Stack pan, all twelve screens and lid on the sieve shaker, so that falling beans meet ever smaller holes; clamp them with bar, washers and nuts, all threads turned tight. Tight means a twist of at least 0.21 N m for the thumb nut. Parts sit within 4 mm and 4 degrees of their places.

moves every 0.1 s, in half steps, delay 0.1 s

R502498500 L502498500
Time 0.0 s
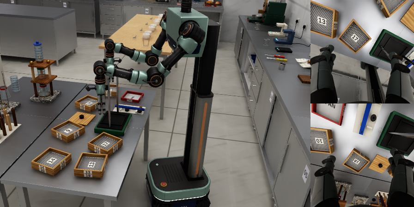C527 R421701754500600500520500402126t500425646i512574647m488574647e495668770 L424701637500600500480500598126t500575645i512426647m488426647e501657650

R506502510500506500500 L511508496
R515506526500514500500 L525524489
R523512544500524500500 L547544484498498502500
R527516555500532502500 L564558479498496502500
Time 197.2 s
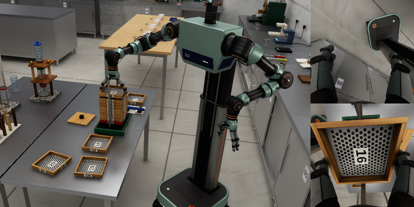C527 R434702694500600500401500516126t500415639i512580643m488580643e483638756 L604727596500600500458500591126t500575645i512426647m488426647e673644628

R502506498
R502506500
R502506500
R502504500
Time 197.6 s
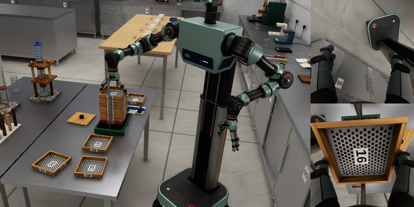C527 R434704694500600500401500516126t500415639i512580643m488580643e484640755 L604727596500600500458500591126t500575645i512426647m488426647e673644628

hold
hold
hold
hold
R500498500
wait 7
Rt500521508i500483506m500483506
R502500498t500506503i500495502m500495502
Rt500499500i500501500m500501500
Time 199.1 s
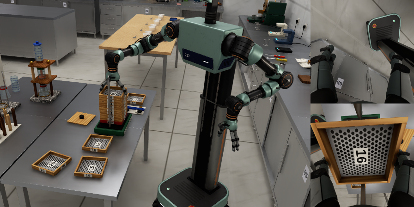C527 R434704694500600500401500516126t500415639i512580643m488580643e484641755 L604727596500600500458500591126t500575645i512426647m488426647e673644628

R502500498t500498499i500502499m500502499
Rt500498498i500503498m500503498
Rt500497497i500504497m500504497
Rt500494495i500508494m500508494
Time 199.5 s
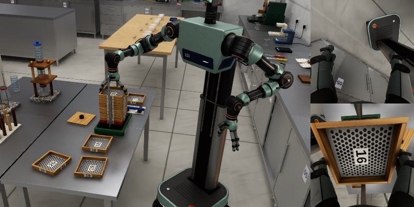C527 R434705694500600500401500516126t500412637i512584641m488584641e484641755 L604727596500600500458500591126t500575645i512426647m488426647e673644628

Rt500496497i500506495m500506495
Rt500498499i500504497m500504497
Rt500501501
hold
hold
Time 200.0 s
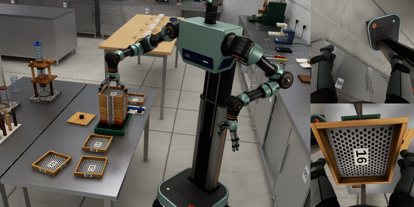C527 R434705694500600500401500516126t500408635i512590636m488590636e485641755 L604727596500600500458500591126t500575645i512426647m488426647e673644628

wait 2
R502492500
R502472500
R498456500
R485454503
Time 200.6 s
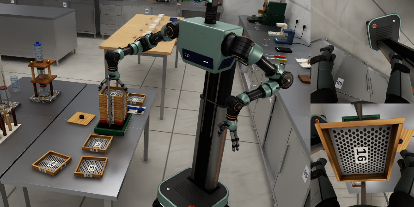C527 R434701694500600500401500516126t500409635i512590636m488590636e483639756 L604727596500600500458500591126t500575645i512426647m488426647e673644628

R468464505
R441480509
R422492511
R411498513
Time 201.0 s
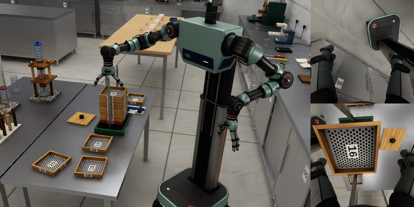C527 R425695695500600500401500516126t500409635i512590636m488590636e480636754 L605727596500600500458500591126t500575645i512426647m488426647e673644628

R412500518
R420500528
R431498544
R458498571
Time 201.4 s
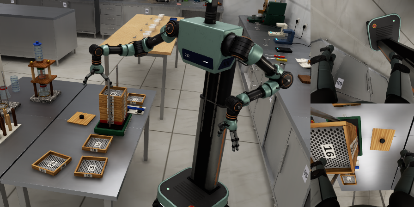C527 R407695700501600499401501516126t500409635i512590636m488590636e475643742 L604727596500600500458500591126t500575645i512426647m488426647e673644628

R481498596
R501498607
R514500605
R520514595
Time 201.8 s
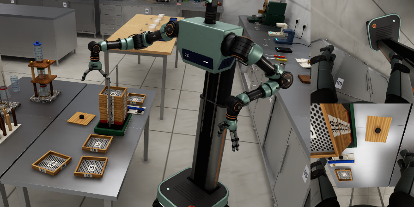C527 R403696720500600500401500516126t500409635i512590636m488590636e474634750 L604727596500600500458500591126t500575645i512426647m488426647e673644628

R522536577
R523564562
R525586555
R529598545
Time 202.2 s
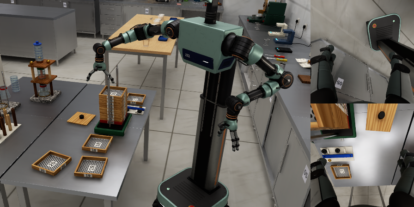C527 R407706736500600500401500516126t500409635i512590636m488590636e477620760 L604727596500600500458500591126t500575645i512426647m488426647e673644628

R534600540
R539594527
R543588518
R536568506
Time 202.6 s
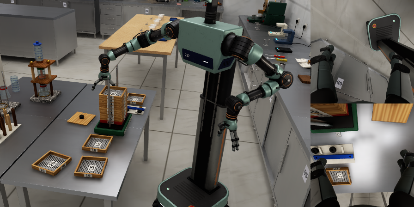C527 R414727743500600499401500516126t500409635i512590636m488590636e483632760 L604727597500600500458500591126t500575645i512426647m488426647e673644628

R527546500
R513522497
hold
hold
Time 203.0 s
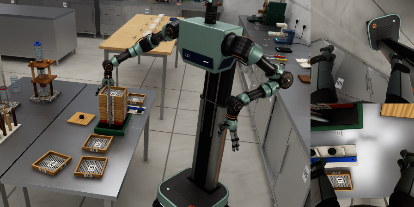C527 R419736744500600500401500516126t500409635i512590636m488590636e487639758 L604727596500600500458500591126t500575645i512426647m488426647e673644628

hold
hold
R517504516
R535510534
R555518557
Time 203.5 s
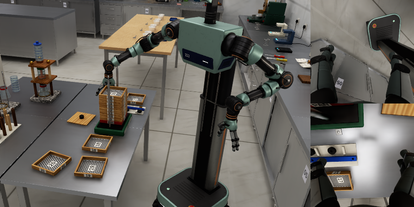C527 R421737746500600500401500516126t500409635i512590636m488590636e488639759 L604727596500600500458500591126t500575645i512426647m488426647e673644628

R567520568
R575524578
R577524578
R577526576
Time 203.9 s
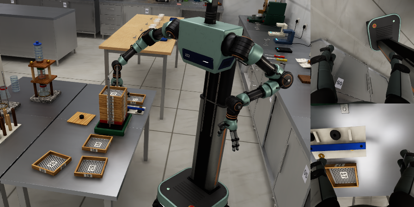C527 R435742761500600500401500516126t500409635i512590636m488590636e491629767 L604727597500600500458500591126t500575645i512426647m488426647e673644628

R575524576
R575524578
R573524577
R574524576
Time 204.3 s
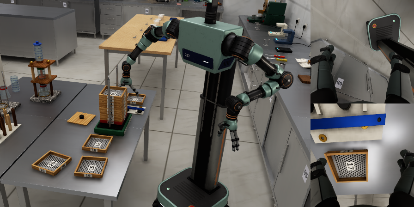C527 R450747777500600500401500516126t500409635i512590636m488590636e496624772 L604727597500600500458500591126t500575645i512426647m488426647e673644628

R569524570
R557518556
R539512537
R522504519
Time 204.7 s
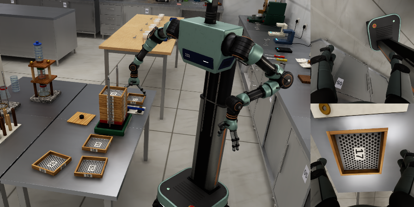C527 R463752791500600500401500516126t500409635i512590636m488590636e504627774 L605727597500600500458500591126t500575645i512426647m488426647e673644628

hold
R498498498
hold
R500498498
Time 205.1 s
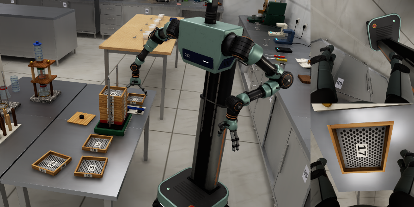C527 R465753793500600500401500516126t500409635i512590636m488590636e506628774 L604727597500600500458500591126t500575645i512426647m488426647e673644628

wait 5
R498498498
hold
hold
hold
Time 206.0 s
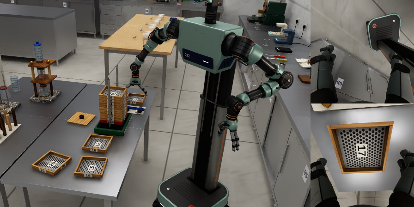C527 R465753793500600500401500516126t500409635i512590636m488590636e505628774 L604727597500600500458500591126t500575645i512426647m488426647e673644628

R500510498
R500524498
R500534500
R500536500
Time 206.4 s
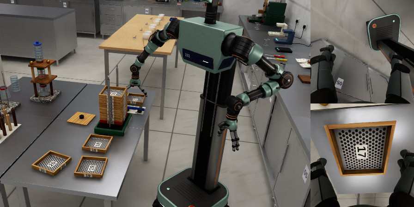C527 R465756793500600500401500516126t500409635i512590636m488590636e507632773 L605727597500600500458500591126t500575645i512426647m488426647e673644628

R500532498
R500526498
R500514498
hold
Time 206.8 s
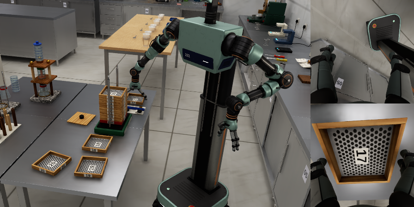C527 R465763793500600500401500516126t500409635i512590636m488590636e508642767 L604727597500600500458500591126t500575645i512426647m488426647e673644628

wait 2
Rt500505504i500496503m500496503
R500498498
Rt500505504i500496503m500496503
Rt500506504i500496503m500496503
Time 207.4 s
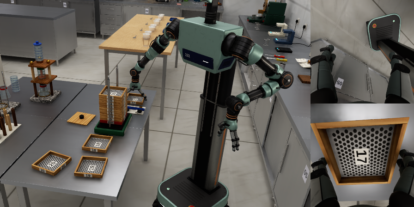C527 R465763793500600500401500516126t500412637i512588638m488588638e508643767 L605727597500600500458500591126t500575645i512426647m488426647e673644628

Rt500501501i500496503m500496503
Ri500496503m500496503
Rt500506503i500497501m500497501
Rt500519508i500489504m500490504
Rt500532511i500481507m500481507
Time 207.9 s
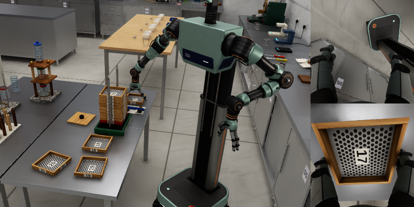C527 R465763793500600500401500516126t500416640i512584640m488584640e508643767 L605727597500600500458500591126t500575645i512426647m488426647e673644628

Rt500534510i500477508m500477508
R498488500
R496468499502498500500t500530509i500476508m500476508
R490450492
R476438478
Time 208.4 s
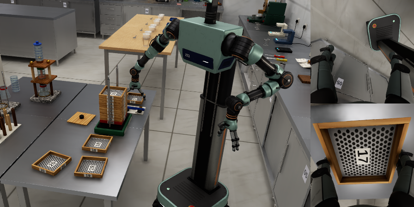C527 R464761793500600500401500516126t500419642i512583640m488583640e508639769 L604727597500600500458500591126t500575645i512426647m488426647e673644628

R457440462500498500500
R437448449
R428456443498496500500
R423454440
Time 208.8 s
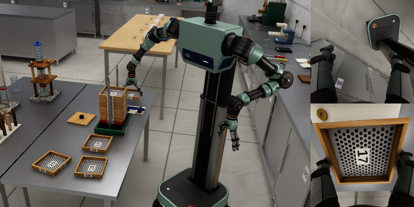C527 R456749786500600501401500514126t500419641i512583640m488583640e500626773 L605727597500600500458500591126t500575645i512426647m488426647e673644628

R423454440500496500500
R423454440500496500500
R425454441500496500500
R423454440500496500500
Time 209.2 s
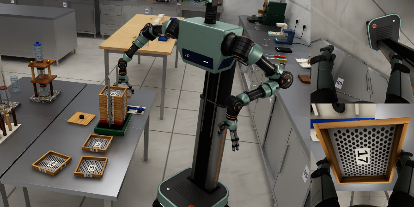C527 R440740774500600500401500511126t500419641i512583640m488583640e490620770 L604727597500600500458500591126t500575645i512426647m488426647e673644628

R423454442500496500500
R425456443
R425456441500496502500
R427456443
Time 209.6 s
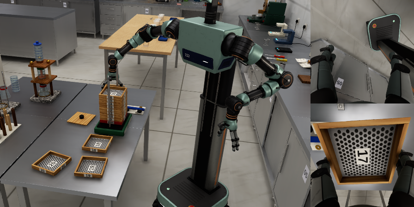C527 R423731762501600500400501509126t500419641i512583640m488583640e486624766 L604727597500600500458500591126t500575645i512426647m488426647e673644628

R427456443500496500500
R430458446500496500500
R439462450
R455470462502498502500
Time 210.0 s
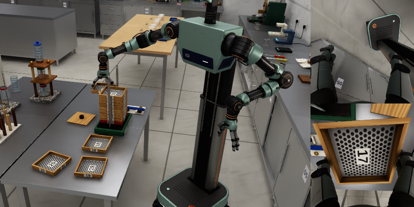C527 R408723750501600500400501506126t500419641i512583640m488583640e481634757 L604727597500600500458500591126t500575645i512426647m488426647e673644628

R473480476
hold
Rt500529509i500475509
R502496500
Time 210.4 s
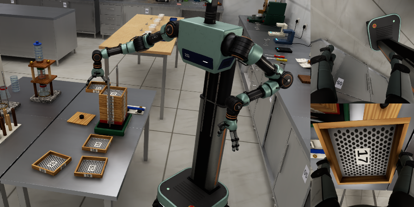C527 R401719744500600500400500505126t500419641i512583640m488583640e477637750 L604727596500600500458500591126t500575645i512426647m488426647e673644628

hold
hold
hold
hold
hold
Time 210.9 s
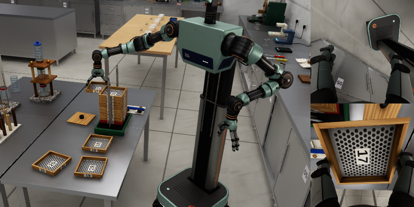C527 R401719745500600500400500505126t500419641i512583640m488583640e477637750 L604727596500600500458500591126t500575645i512426647m488426647e673644628

R504496501
hold
hold
hold
B504502495
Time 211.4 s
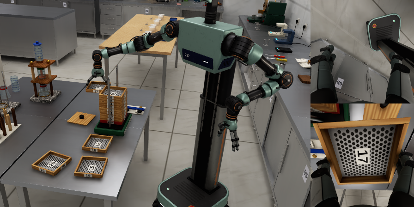C527 R401719745500600500400500505126t500419641i512583640m488583640e477637750 L604727596500600500458500591126t500575645i512426647m488426647e673644628

B515506481
Rt500528509m500475509 B530512463
B542517449
B547519443
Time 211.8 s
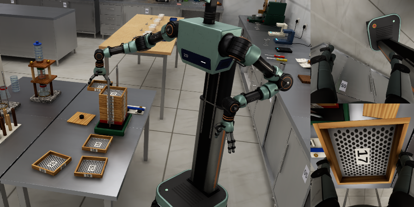C527 R404719751500600500401500512126t500419641i512583640m488583640e479637750 L596727589500600499464501593126t500575645i512426647m488426647e668643617

B545518446
B534514458
R506498510 B519508476
hold
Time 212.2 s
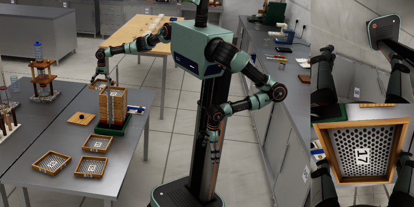C527 R406719757501600501404500526126t500418641i512582641m488582641e483637748 L573728568501600501478500598126t500575645i512426647m488426647e649644588

hold
hold
hold
hold
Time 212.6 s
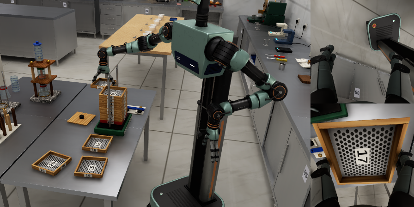C527 R409719760500600500404500527126t500418641i512582641m488582641e484637749 L575727571500600499478501598126t500575645i512426647m488426647e648643586

hold
hold
hold
hold
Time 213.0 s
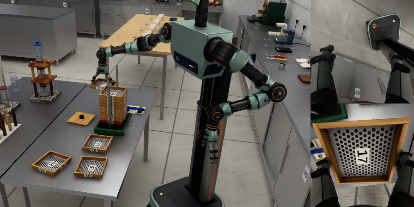C527 R407719758500600501404500527126t500418641i512582641m488582641e483637748 L574727570500600500478500598126t500575645i512426647m488426647e648644586

hold
R493480486
R481460473500498500500
R473440457500496500500
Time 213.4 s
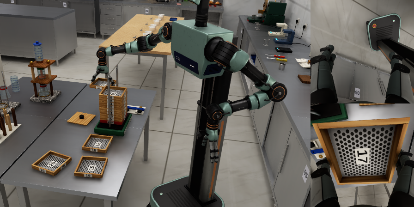C527 R407717757500600500404500526126t500418641i512582641m488582641e483637748 L574727570500600500478500598126t500575645i512426647m488426647e648644586

R471430446500496500500
R473422435500496500500
R479422428500496500500
R487432419500494500500
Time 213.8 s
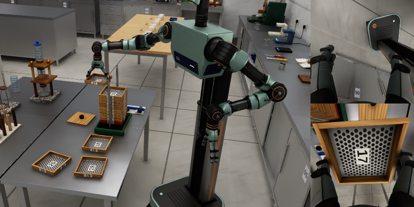C527 R400702745500600500403500523126t500418641i512582641m488582641e480635747 L574727570500600500478500598126t500575645i512426647m488426647e648644586

R493448410500494500500
R497468401500494500500
R502486396498494500500
R507496393498494500500
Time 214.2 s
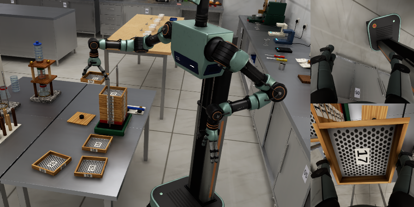C527 R399694726500600501402500519126t500418641i512582641m488582641e477637743 L574727570500600500478500598126t500575645i512426647m488426647e648644586

R513498396
R523496403500498500500t500527509i500475509
R538496412500498500500
R558496431
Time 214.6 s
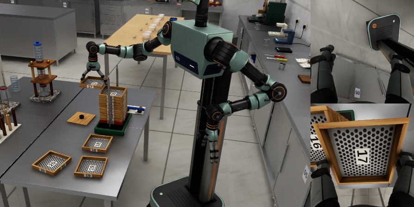C527 R402694705500600500401500517126t500418641i512582641m488582641e475647733 L574727570500600500478500598126t500575645i512426647m488426647e648644586

R573498455
R584498473
R587498484
R585498488498498500500
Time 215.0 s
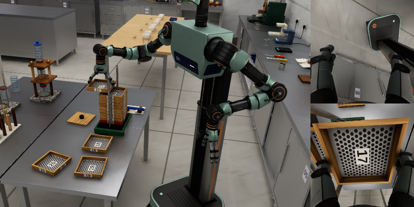C527 R417694696500600500401500516126t500418641i512582641m488582641e482650736 L574727570500600500478500598126t500575645i512426647m488426647e648644586

R583496487
R570496487
R553498491
R530498494
